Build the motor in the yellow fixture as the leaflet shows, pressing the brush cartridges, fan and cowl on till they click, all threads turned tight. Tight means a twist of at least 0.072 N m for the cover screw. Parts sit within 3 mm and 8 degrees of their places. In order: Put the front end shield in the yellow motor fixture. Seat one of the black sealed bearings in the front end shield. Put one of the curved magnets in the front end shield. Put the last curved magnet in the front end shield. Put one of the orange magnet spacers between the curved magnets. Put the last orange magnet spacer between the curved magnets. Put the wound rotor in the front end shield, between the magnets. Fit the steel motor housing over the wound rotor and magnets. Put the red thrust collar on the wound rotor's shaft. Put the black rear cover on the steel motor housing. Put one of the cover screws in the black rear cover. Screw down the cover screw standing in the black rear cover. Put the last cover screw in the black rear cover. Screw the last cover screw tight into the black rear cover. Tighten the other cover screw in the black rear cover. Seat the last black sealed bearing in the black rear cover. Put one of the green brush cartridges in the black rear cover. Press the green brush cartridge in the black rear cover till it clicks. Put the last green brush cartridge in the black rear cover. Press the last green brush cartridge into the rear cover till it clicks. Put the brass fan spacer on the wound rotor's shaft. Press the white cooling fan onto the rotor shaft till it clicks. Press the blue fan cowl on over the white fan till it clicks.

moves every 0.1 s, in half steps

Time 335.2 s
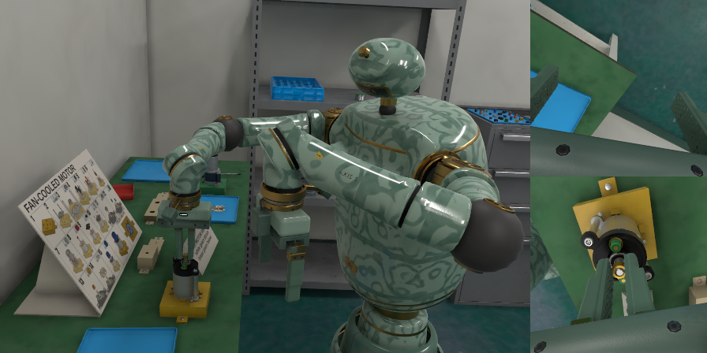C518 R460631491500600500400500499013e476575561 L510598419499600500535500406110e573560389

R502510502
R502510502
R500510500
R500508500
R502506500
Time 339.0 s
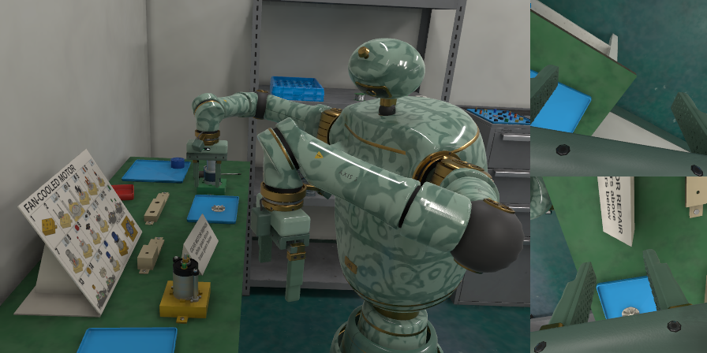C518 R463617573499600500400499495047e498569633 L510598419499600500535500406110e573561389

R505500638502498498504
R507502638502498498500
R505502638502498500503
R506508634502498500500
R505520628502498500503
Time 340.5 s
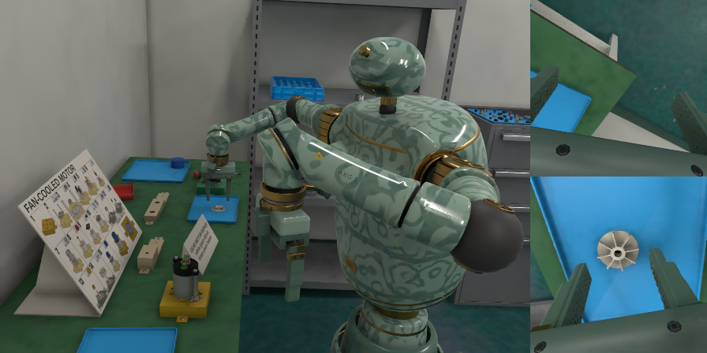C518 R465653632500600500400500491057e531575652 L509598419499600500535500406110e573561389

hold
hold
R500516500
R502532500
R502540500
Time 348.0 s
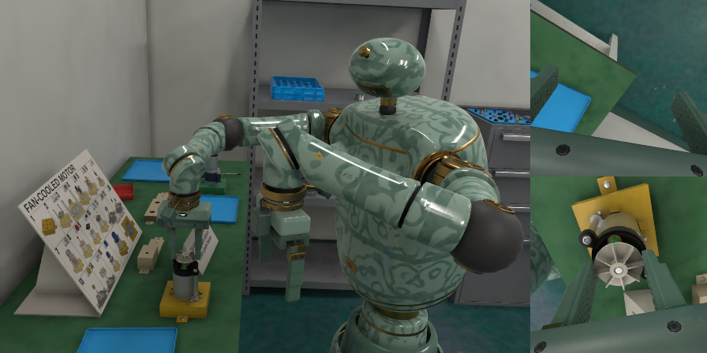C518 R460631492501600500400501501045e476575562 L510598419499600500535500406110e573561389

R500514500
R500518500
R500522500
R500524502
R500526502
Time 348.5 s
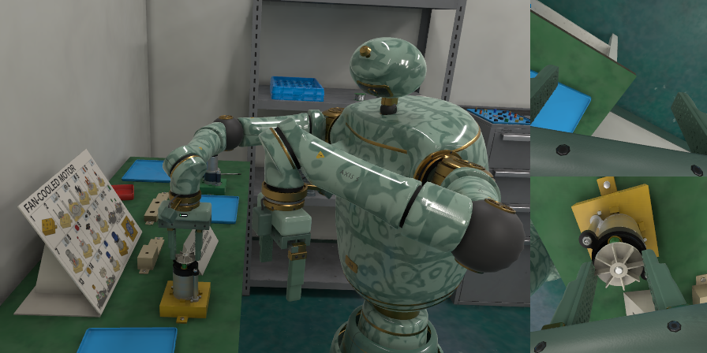C518 R460631492500600500400500501045e476576562 L510598420499600500535500406110e573561389

hold
hold
R500526502
hold
hold
hold
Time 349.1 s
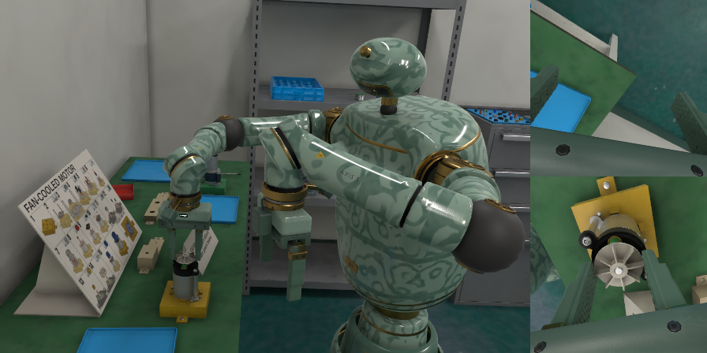C518 R460632492500600500400500501045e476576562 L510598420499600500535500406110e573561389

R500506500
R500510502
R502506502
R502502502
hold
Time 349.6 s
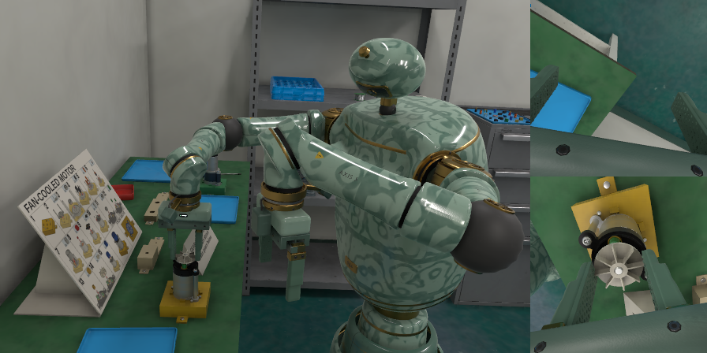C518 R460631492500600500400500501045e476575562 L510598419499600500535500406110e573561389

R500500502500500498510
R502500502500500500509
hold
hold
R500496500
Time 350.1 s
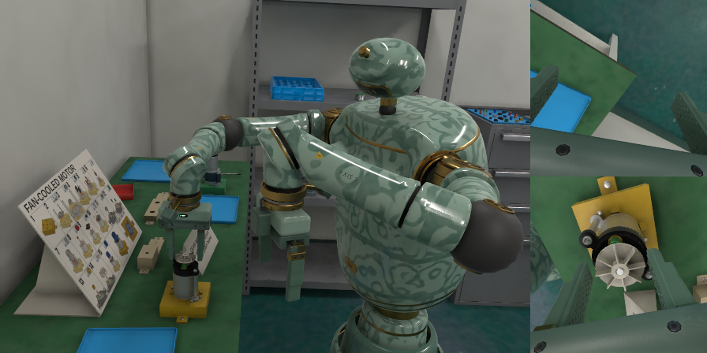C518 R460632492500600500400500501054e476575562 L510598419499600500535500406110e573561389

R500484500
R500468502
R499446506
R494436520500500500504
R478446560
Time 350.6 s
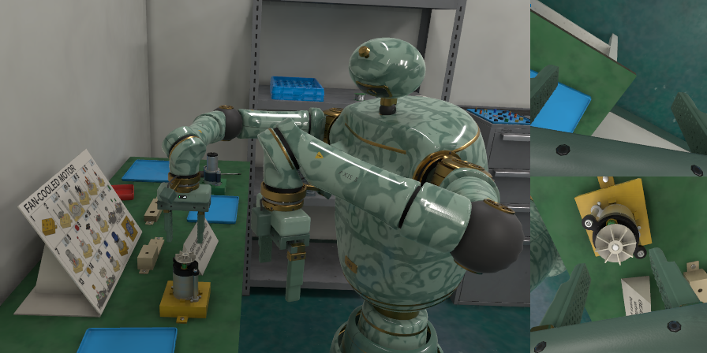C518 R459620495500600500400500501058e476569564 L510598419499600500535500406110e573561389

R464468602500502500503
R455486624
R456494628502502500503
R455498626502502500500
R456500628502502500504e519502600
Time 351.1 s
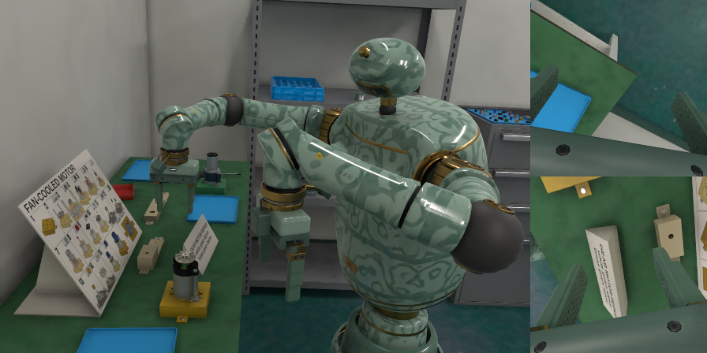C518 R448617524500600500400500503064e476565591 L510598419499600500535500406110e573561389

R456500628e524504593
R455500626502502498503
R456500622
R459500613500502500500
R469498586
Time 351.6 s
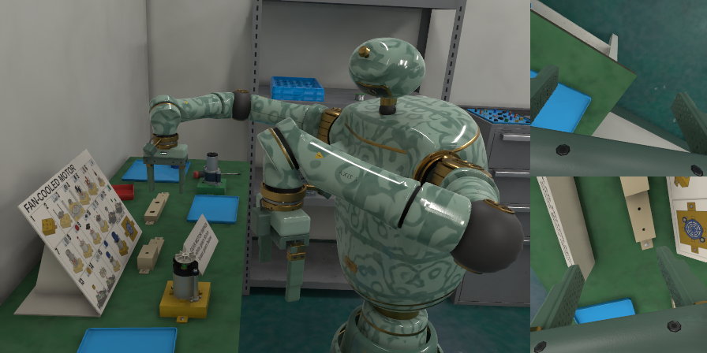C518 R436617559500600499400500504071e483566612 L510598419499600500535500406110e573561389

R482500557
R491500526
hold
hold
hold
B501498499
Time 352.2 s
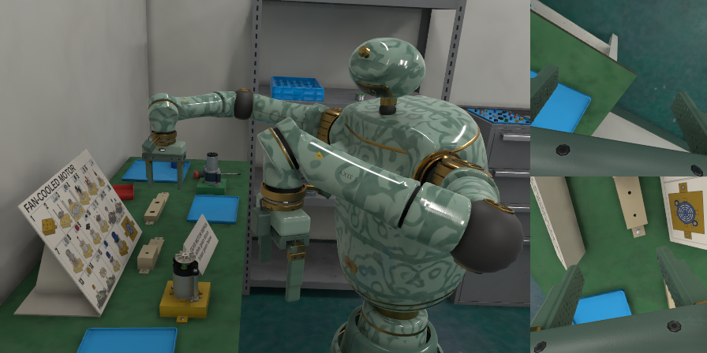C518 R434617564500600500400500504071e485566615 L510598419499600500535500406110e573561389

B503491496
B505482491
B507471485
B510462480
B513454477
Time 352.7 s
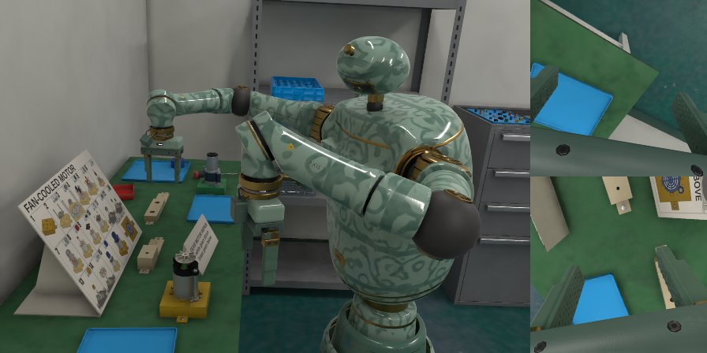C518 R429617580500600500400500508071e482566629 L499598433499600500531501405110e561561400

B514447473
B515442470
B516437468
B518434467
B518432466
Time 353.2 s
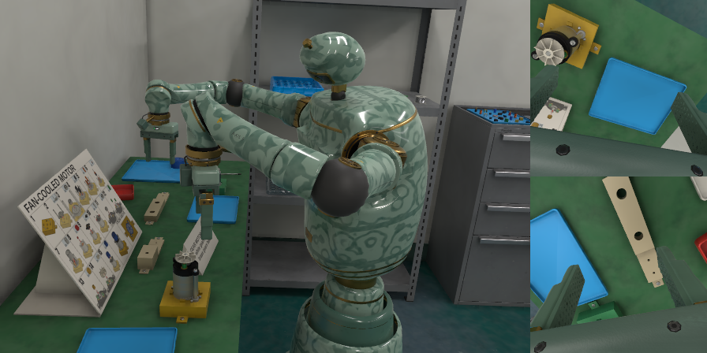C518 R418617625500600500402500519071e476566668 L471598471499600500520500402110e529561432

B517432465
R502498502 B517434466
B516439468
B515443471
B514449474
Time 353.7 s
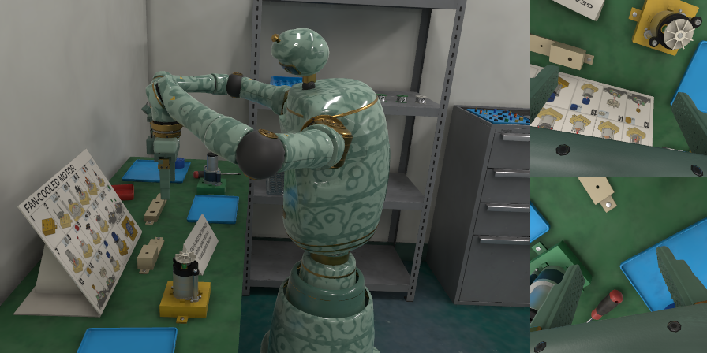C518 R411617676500600500405500531071e474566711 L445598516500600500508500400110e498561470

B512456478
B510464482
B507473487
B505483491
hold
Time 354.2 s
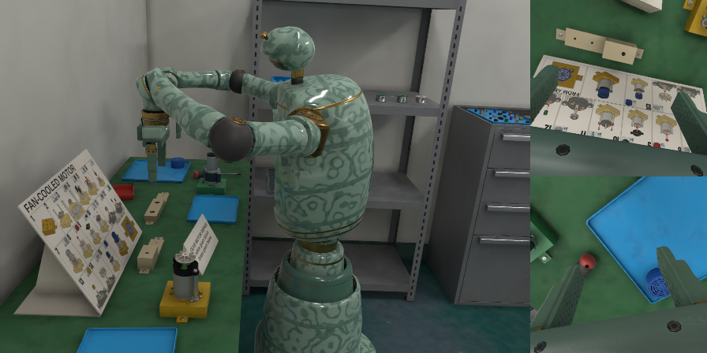C518 R410617701500600499407500536071e475566733 L435598540500600500503500400110e484561491

hold
hold
hold
hold
hold
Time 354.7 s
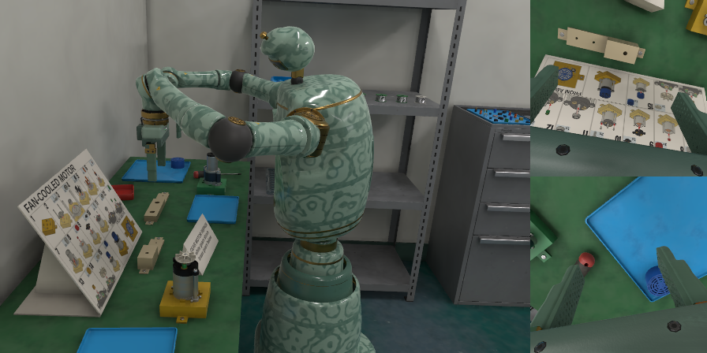C518 R411617702500600500407500537071e475566733 L434598541499600500502500400110e484561491

hold
R501504516
R502512536
R500524567500502500500
R499534592
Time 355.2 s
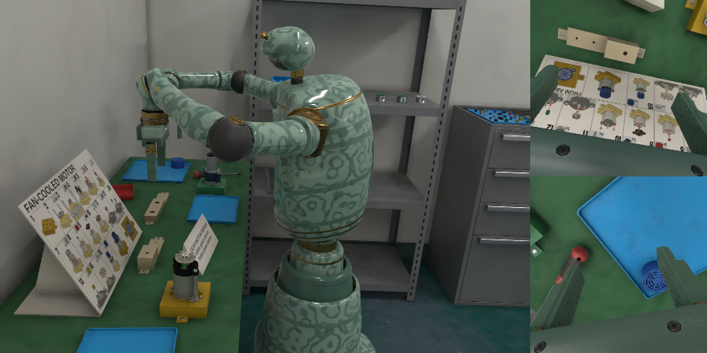C518 R411620709500600500407500537071e478567736 L434598541499600500502500400110e484561491

R500542606500502500500
R500544606
R501550600
R500554588502502502500
R499564564
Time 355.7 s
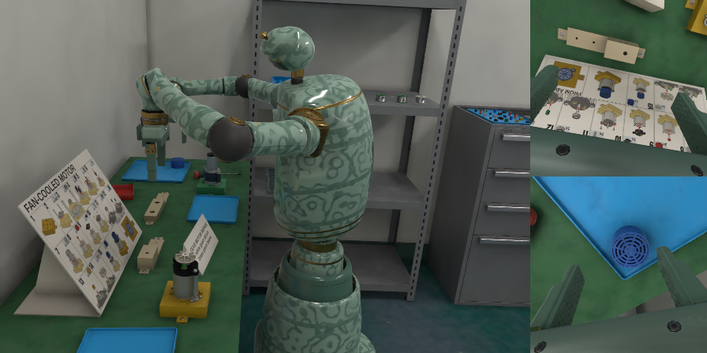C518 R411631734500600499408501538071e482572739 L434598541499600500502500400110e484561491

R500572539
R499564516500500500500
R501546504
R502522498
R502506500
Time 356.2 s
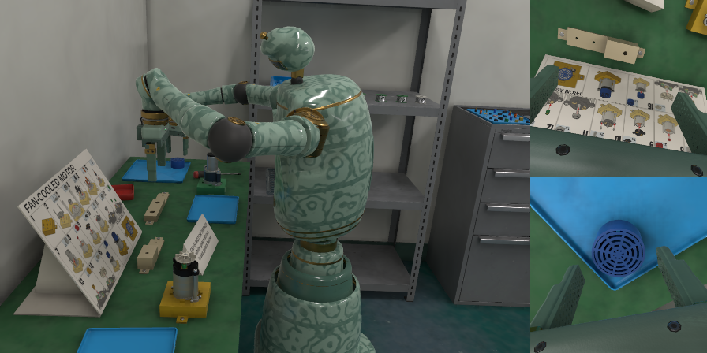C518 R410647741500600500408500539071e481578738 L434598541499600500502500400110e484561491

hold
hold
R500510500
R502524502
R502536502
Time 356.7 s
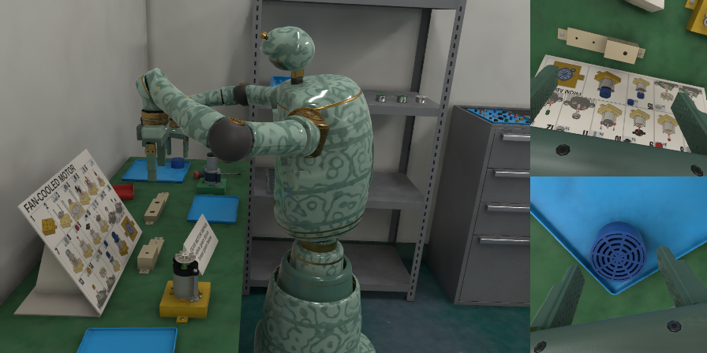C518 R411649741500600500408500539071e481579738 L434598541499600500502500400110e484561491

R502538502
R502534500
R500526498
R500514500
hold
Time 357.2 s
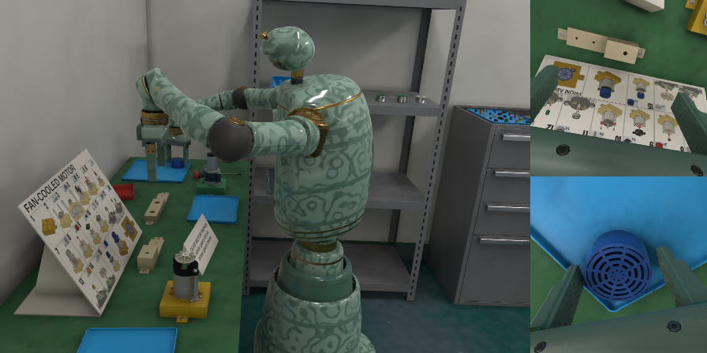C518 R411657741500600500408500539071e480583737 L434598541499600500502500400110e484561491

R502500500
hold
R502500500500500500476
hold
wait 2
R500494500
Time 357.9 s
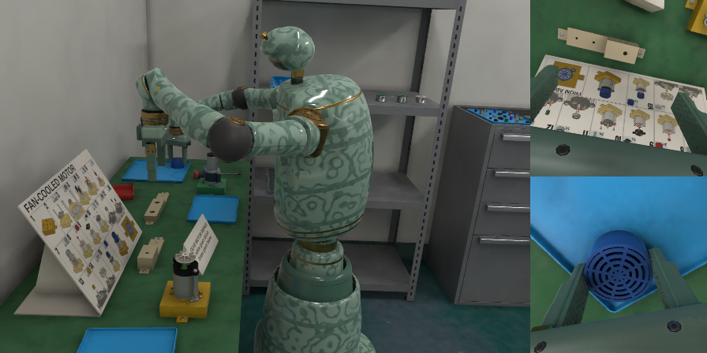C518 R411657741500600500408500539057e480583737 L434598541499600500502500400110e484561491

R500480500
R500460500
R500430500
R502402500
R502382500
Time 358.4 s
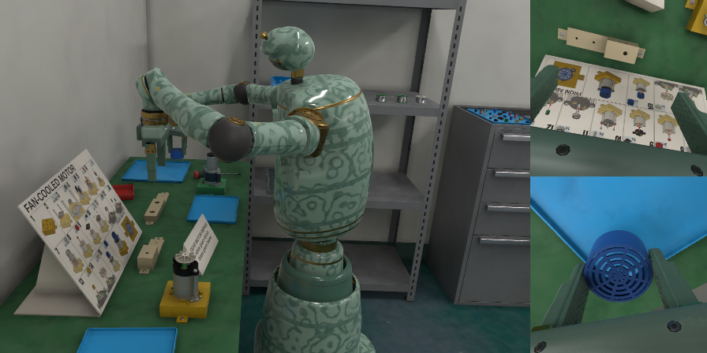C518 R411647741500600500408500539057e482577739 L434598541500600500502500400110e484561491

R500374492500500500500
R501382465500498500500
R502396434500496500500
R504424403500494500500
R503454381500492498500
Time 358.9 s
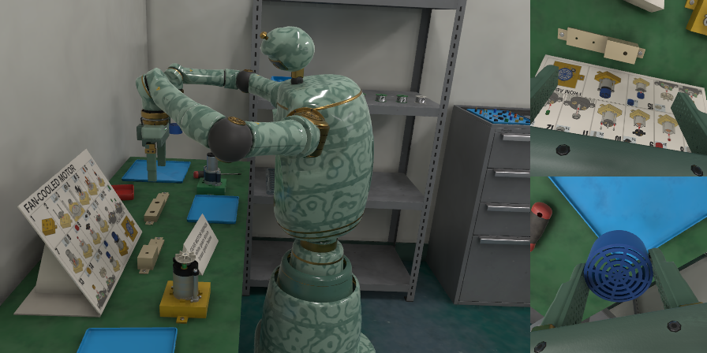C518 R411616729499600500407499536057e483565739 L434598541500600500502500400110e484561491

R505480370500492498500
R504492366500492498500
R504498366498492500500
R504498366498492500500
R506500366498490500500
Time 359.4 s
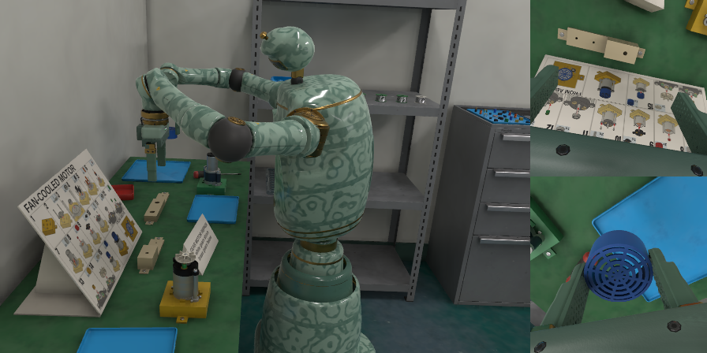C518 R412613698499600500405499530057e473564731 L434598541500600500502500400110e484561491

R507500368500490500500
R503500372500492500500
R503500381498494500500
R503500409498494500500
R502498444
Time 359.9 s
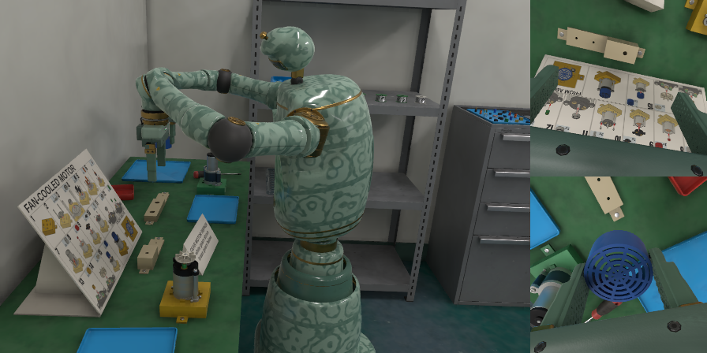C518 R412613665500600501403500523057e461564716 L434598540500600500502500400110e484561491

R503498475
hold
hold
hold
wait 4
B500502502
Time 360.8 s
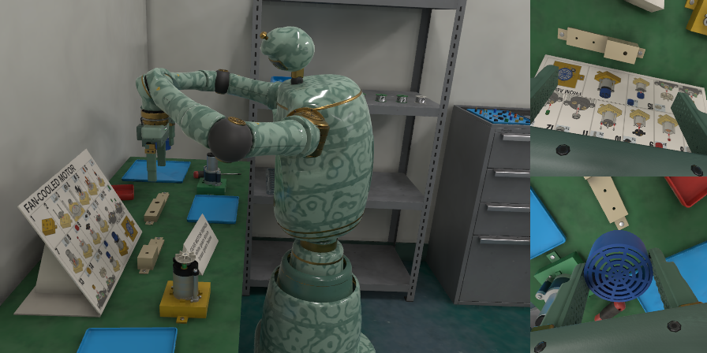C518 R413613660500600500403500522057e460564714 L434598541500600500502500400110e484561491

B498507509
R502498500 B496515519
B494523530
B492531540
B490537548
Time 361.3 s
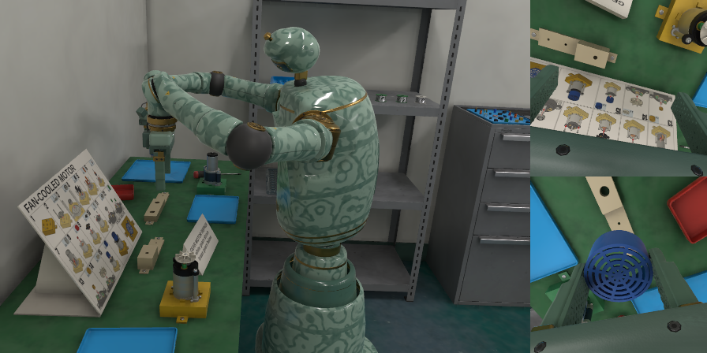C518 R412613643500600500401500516057e455564697 L441598526500600500509500400110e497561477

B488543555
B487547562
B485551567
B485553569
B484554571
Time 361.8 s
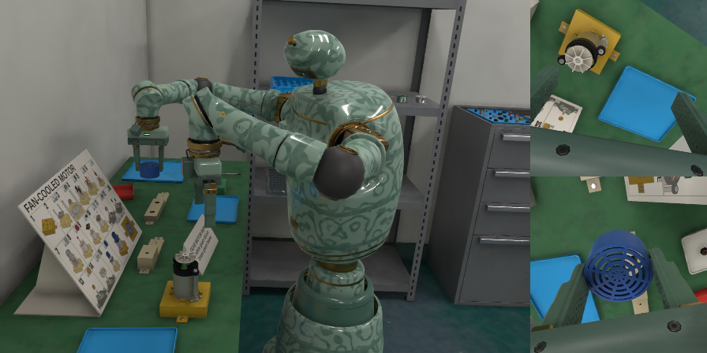C518 R419613581500600500400500491057e447564648 L477598475500600500533500406110e540561443

B484554572
B484554571
B485552567
B486547562
B488543556
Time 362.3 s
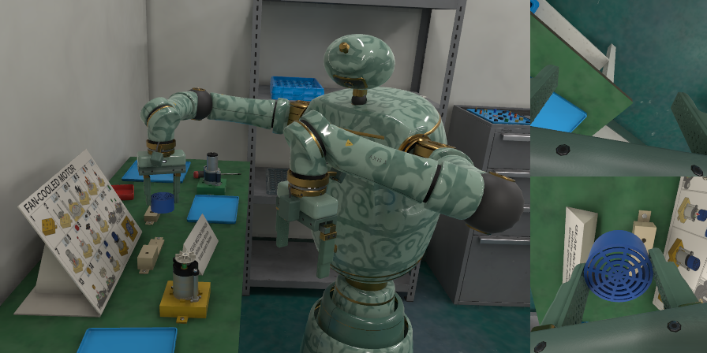C518 R443613522500600500406500466057e453564593 L525598433499600500556501417110e593561419

B490537548
B492531540
B494524531
B496516521
B498508510
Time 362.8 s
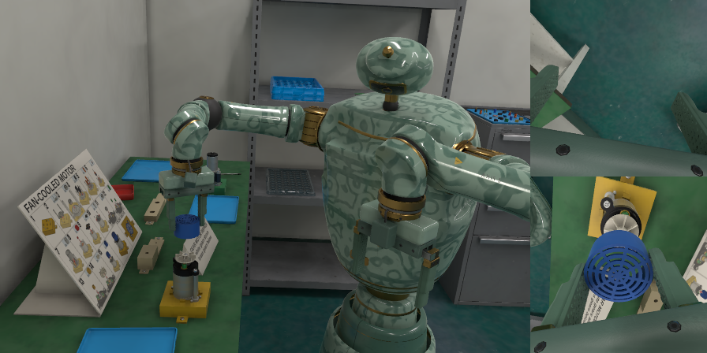C518 R461613493499600500411500454057e462564565 L555598416499600500566501425110e625561411

hold
hold
hold
hold
R498512498
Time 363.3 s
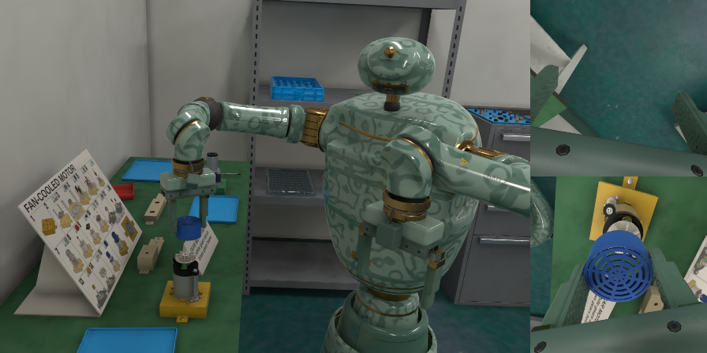C518 R462613492500600500411500454057e462564564 L555598416499600500567500425110e626561411

R491528498500502500500
R492536500502502500500
R496534501
R500520500
R502506500
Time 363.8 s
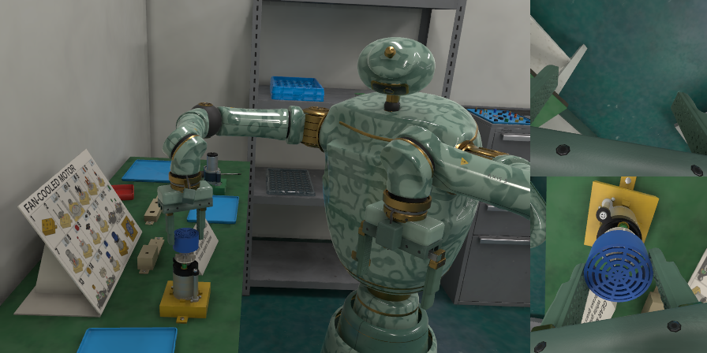C518 R460621492500600501411500454057e462568564 L556598416499600500567500425110e626561411

hold
hold
R500500502
R500504502
R500508502
R500510500498502500500
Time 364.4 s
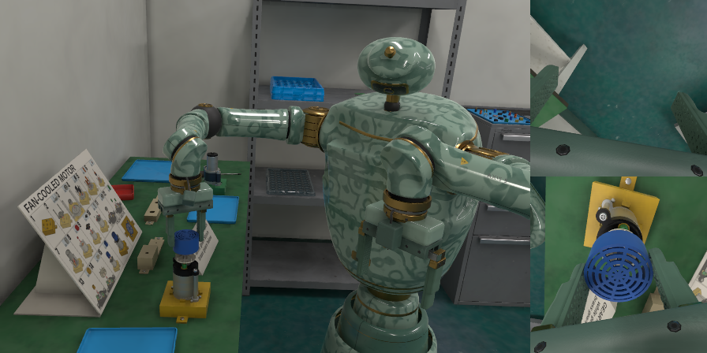C518 R460622492500600501411500454057e462569564 L556598416499600500567500425110e626561411

R500510500
R500510502
R500510502500502498500
R500510502
R500510500
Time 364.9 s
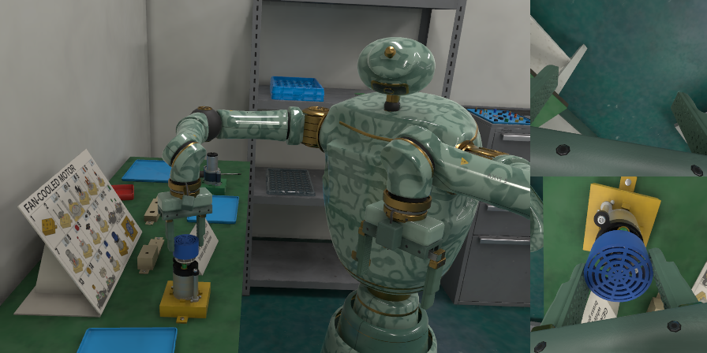C518 R460625492501600500410501456057e462571564 L556598416499600500567500425110e626561411

R502510500
R502510502
R500510502
R500510502
R500510500
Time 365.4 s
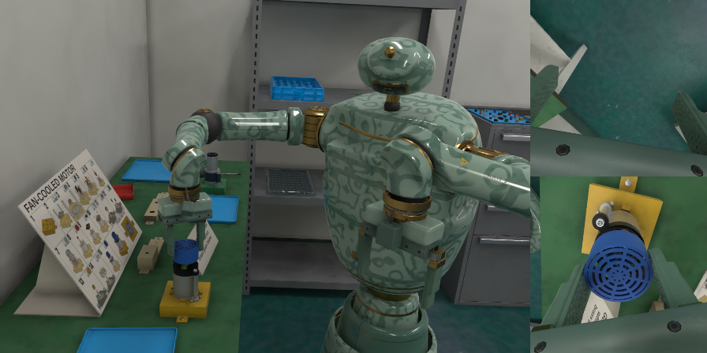C518 R460628492501600500410501456057e462572564 L556598416499600500567500425110e626561411

R502510500
R500510500
R500510502
R500508502
R502508502
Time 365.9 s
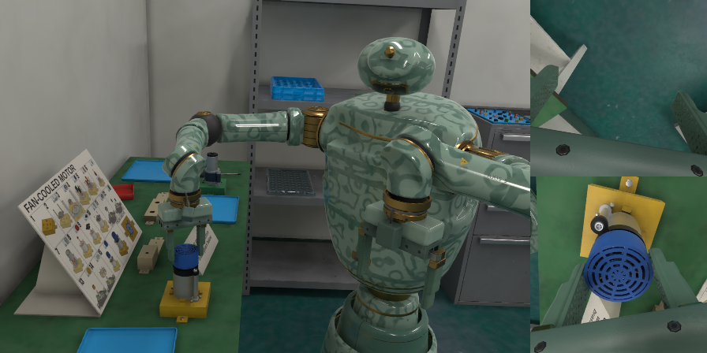C518 R460631492501600500410501456057e462574564 L556598416499600500567500425110e626561411

R502508500
R502506500
R500498502
hold
hold
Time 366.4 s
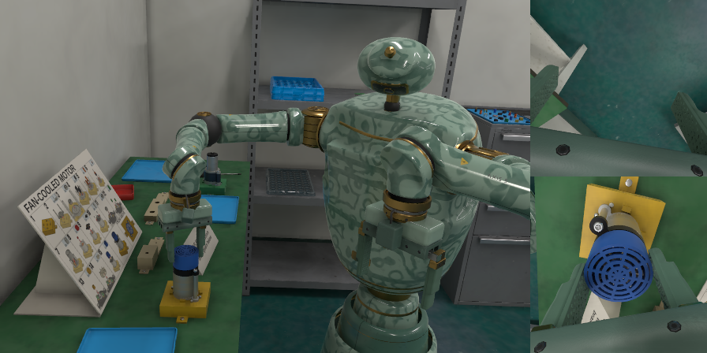C518 R460632492501600500410500456057e462574564 L555598416499600500567500425110e626561411

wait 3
R502500500
R502504500
R502510502
R502516502
R500520502
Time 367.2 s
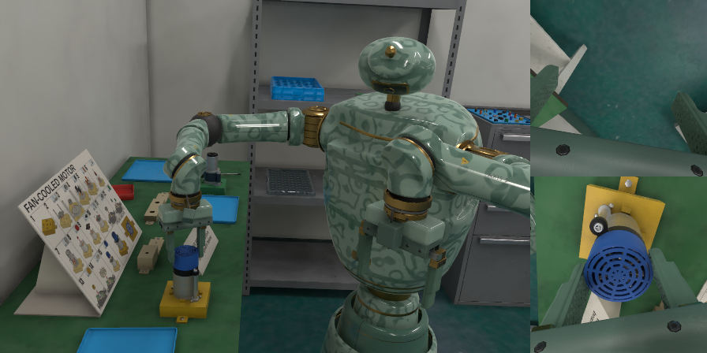C518 R460632492500600500410500456057e462574564 L556598416499600500567500425110e626561411

R500522502
R502524502
R502524502
hold
hold
R502526502
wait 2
R500506500
R502510502
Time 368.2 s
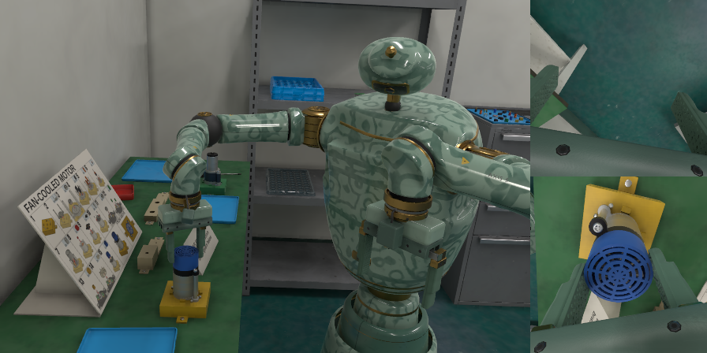C518 R460632492500600500410500456057e462574564 L556598416499600500567500425110e626561411

R502506502
R502502502
R502500502
R502500502500500500510
hold
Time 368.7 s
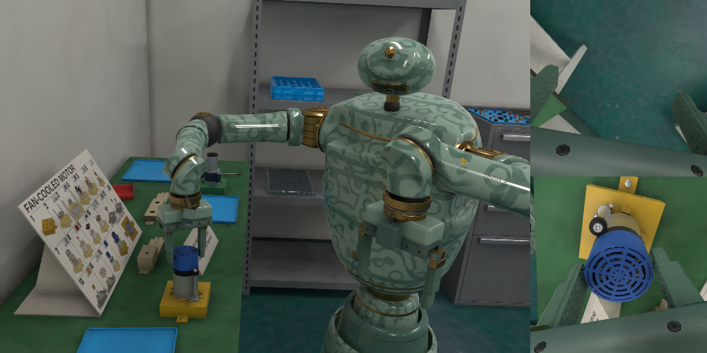C518 R460632492500600500410500456062e462574564 L556598416499600500567500425110e626561411

hold
hold
R500496500
R502484500
R502468500500500500505
R500452500
